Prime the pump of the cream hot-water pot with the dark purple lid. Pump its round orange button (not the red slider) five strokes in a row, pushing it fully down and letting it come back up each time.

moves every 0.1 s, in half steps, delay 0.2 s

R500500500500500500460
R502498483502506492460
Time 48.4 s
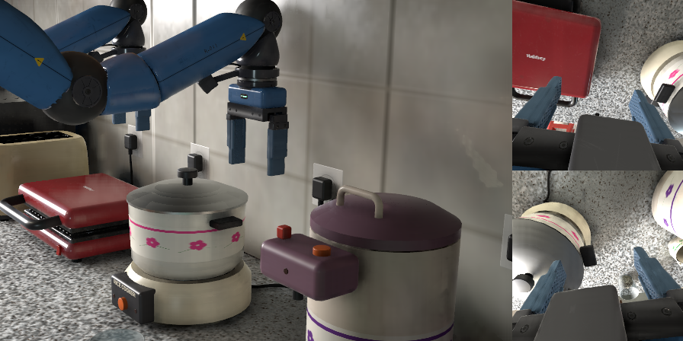C513 R500566540500600500560500420094e439529494 L436564626500600500560500420094e374528580

R504498459507514480460
R505496431510520474460 L499498498
R506494408512522473460
R506492396511522471460
R507490393511522471460
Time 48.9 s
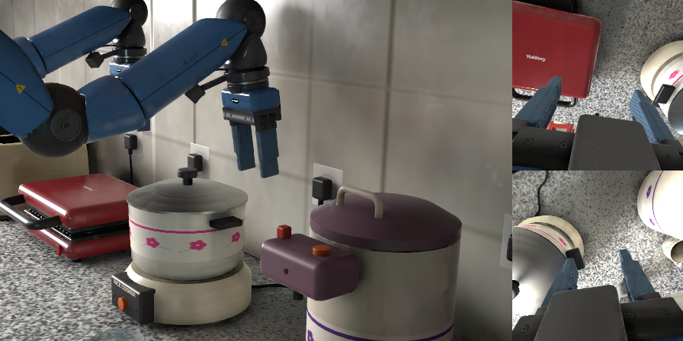C513 R501565529516599505550496414052e433539487 L436564626500600500560500420094e374528580

R508488395509522472470
R509488397508520473500
R507486398509520475500
R506484396509520475500
R505484394509518475500
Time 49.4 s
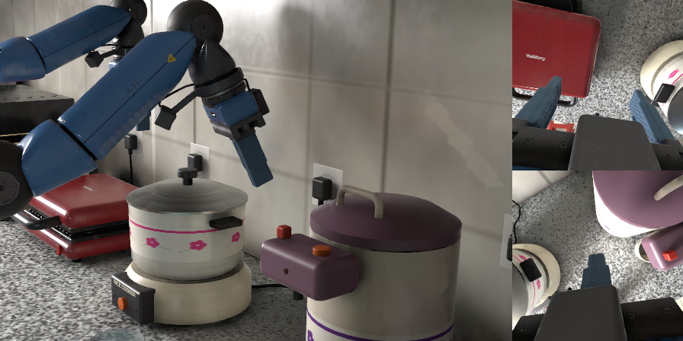C513 R503562500543590509531495405000e420555469 L436564626500600500560500420094e374528580

R505482394508516477500 L499498498
R505480394507516480500
R504478397507516480500
R503480411505514481500
R504484429505512484500
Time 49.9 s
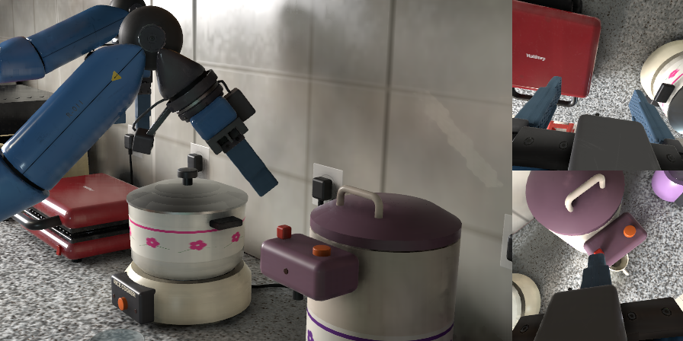C513 R504557471563578507514498401000e408562456 L436564626500600500560500420094e374528580

R502490455503508489500
R499496482
hold
hold
R530520504
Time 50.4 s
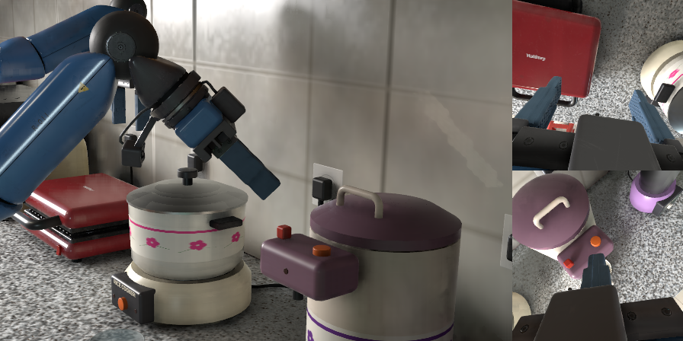C513 R505554457571571505506500400000e402564451 L435564626500600500560500420094e374528580

R561538507
R574548509
R572550510
R552548508
R525542504
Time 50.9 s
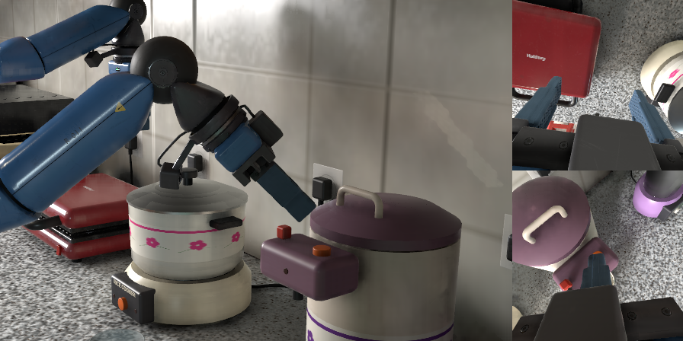C513 R517563459570571504506500400000e407562451 L435564626500600500560500420094e374528580

R508532502
R500524500
R497514499
hold
hold
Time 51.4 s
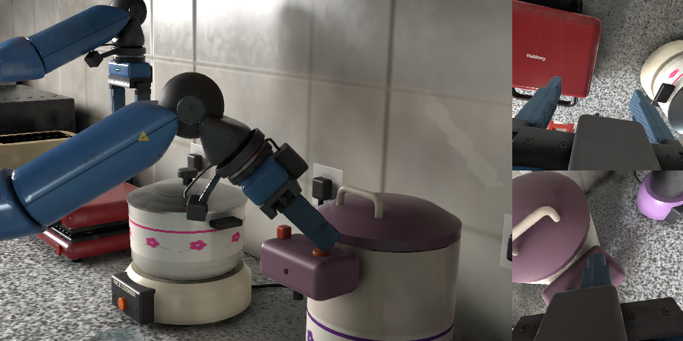C513 R523570460572570505506500400000e409562451 L435563626500600500560500420094e374528580

hold
R503500501
R500488500
R502482499
R500486500
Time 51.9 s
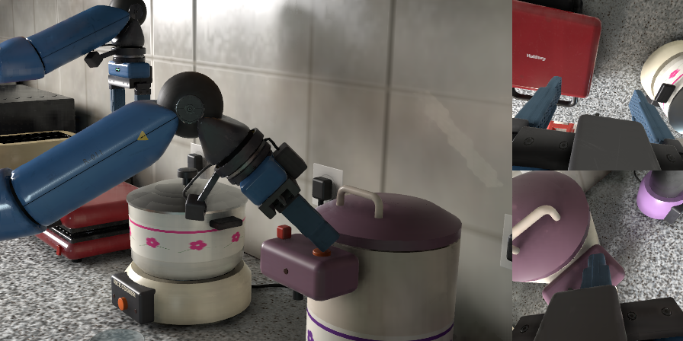C513 R523570460571570504506500400000e408562451 L435564626500600500560500420094e374528580

R498500501
R498516501
R500520500
R499516498
R499512498
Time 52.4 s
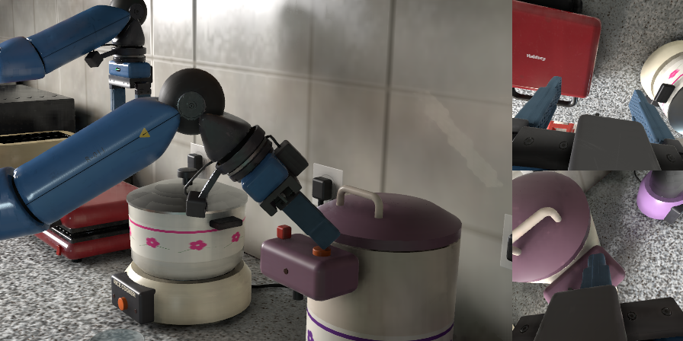C513 R523570460571571504506500400000e409562452 L435564626500600500560500420094e374528580

R499510498
R500500500
R502488499
R503482501
R502486499
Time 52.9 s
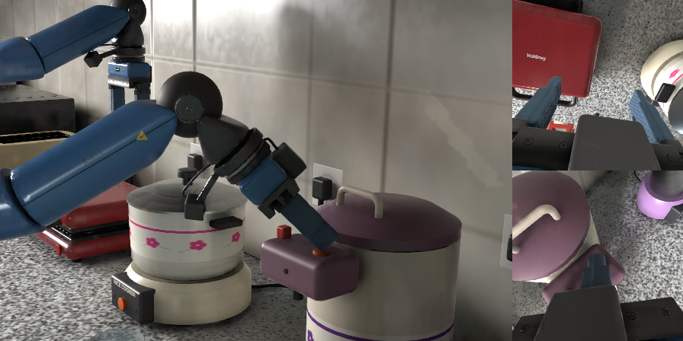C513 R523570460571570504506500400000e408562452 L435564626500600500560500420094e374528580

R500500500
R497514499
R497520499
R500518500
R500512500
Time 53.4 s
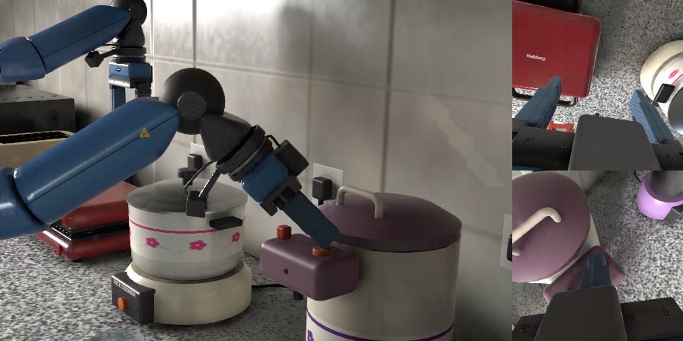C513 R523570460571571505506500400000e409562452 L435564626500600500560500420094e374528580

R500510500
R502500499
R502488499
R502482499
R500486500
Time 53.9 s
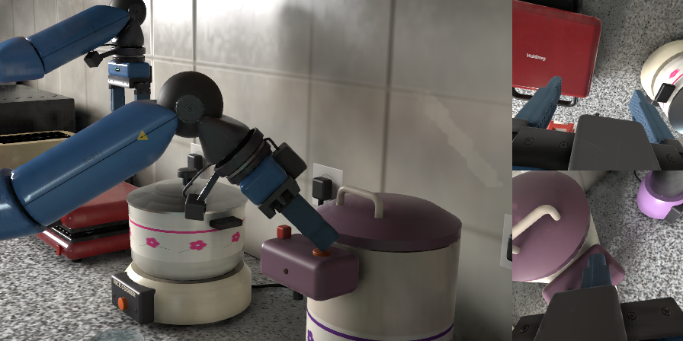C513 R523570460571571505506500400000e409562452 L435564626500600500560500420094e374528580

R498500501
R498514501
R499520498
R499518498
R500512500
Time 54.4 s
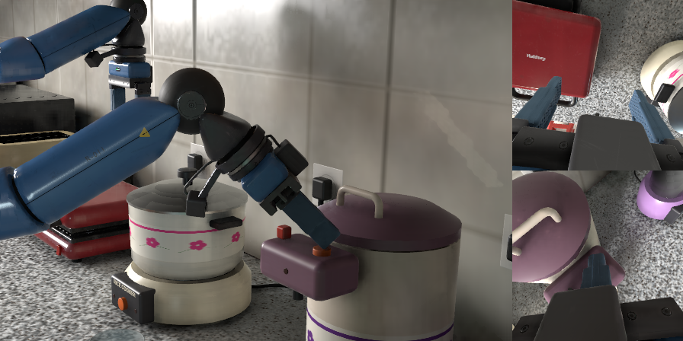C513 R523570460571571505506500400000e409562452 L435564626500600500560500420094e374528580

R500510500
R502500499
R502488499
R502482499
R500486500
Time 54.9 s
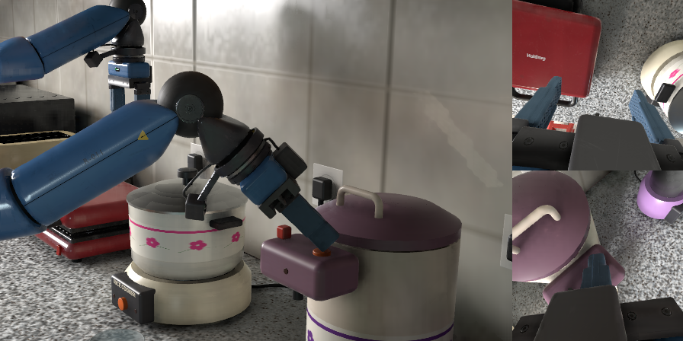C513 R523570460571571505506500400000e409562452 L435564626500600500560500420094e374528580

R497500499
R497514499
R500520500
R500518500
R500512500
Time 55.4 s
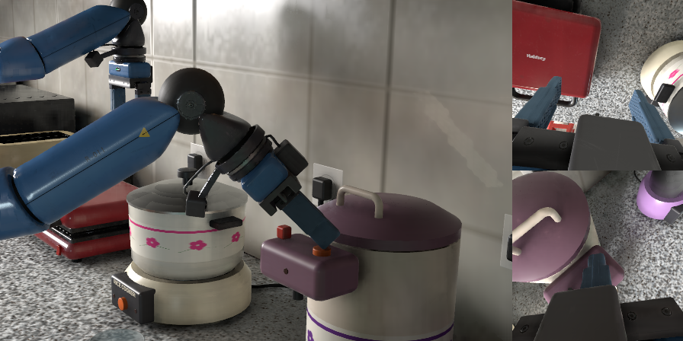C513 R523570460571571504506500400000e409562452 L435564626500600500560500420094e374528580

hold
hold
R502498499
R500484500
R497464499
R490452499500500500540
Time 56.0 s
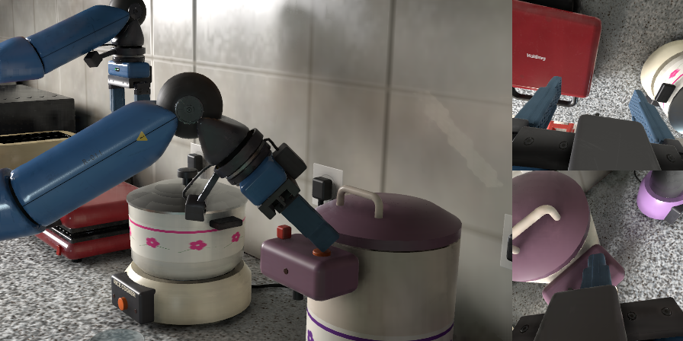C513 R523570460571570505506500400000e409562452 L435564626500600500560500420094e374528580

R473440497500500500540
R454434496500500500540
R434438496500500500540
R419450495500500500540
R416464494500500500540
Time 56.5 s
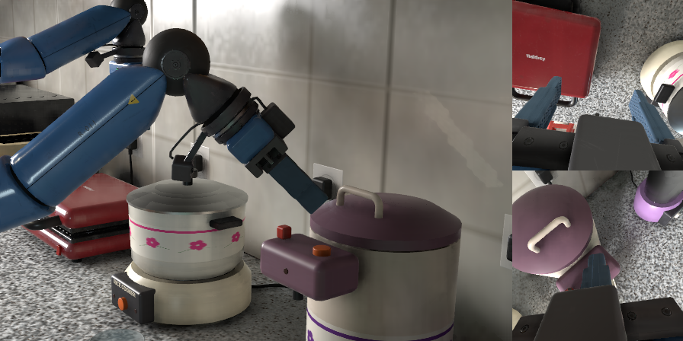C513 R517557459571570504506500400000e410561452 L436564626500600500560500420094e374528580

R418478493501500502540
R431488495501500502540
R450494496500500500538
R474498498
R493500499
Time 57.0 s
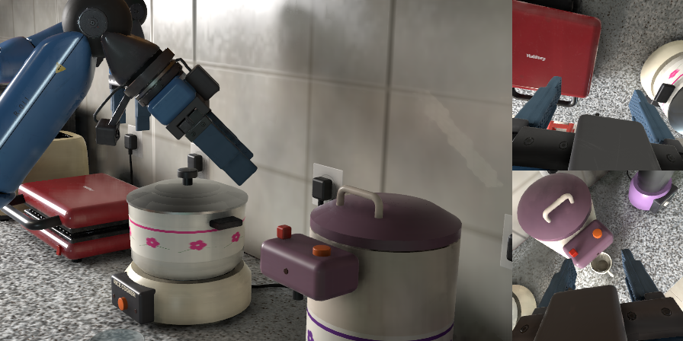C513 R496548458571570505506500400071e400564451 L435564626500600500560500420094e374528580

hold
hold
hold
hold
hold
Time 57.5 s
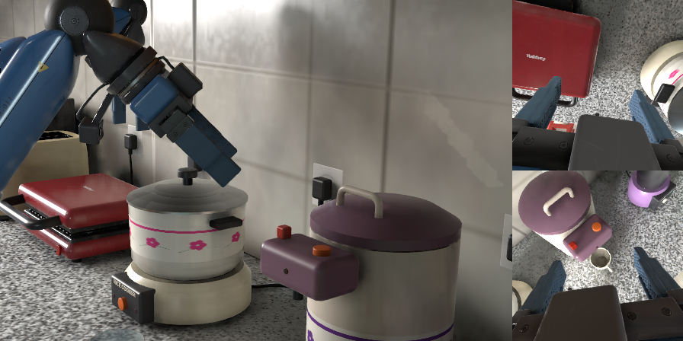C513 R493548458571570505506500400094e397565451 L436564626500600500560500420094e374528580

hold
hold
hold
hold
hold
